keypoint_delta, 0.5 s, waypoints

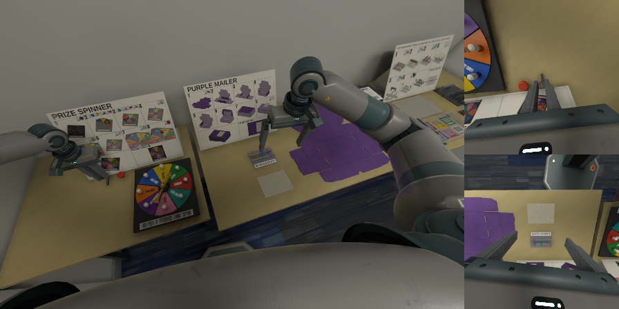R 172 498 371, 0 100 0, -99 0 -17, 128. L -545 666 331, 0 100 0, -95 0 -32, 17. Base. Camera 1517, 0 83 55, 100 0 0

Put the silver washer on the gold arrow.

L605452487515501507484501495 B500500500
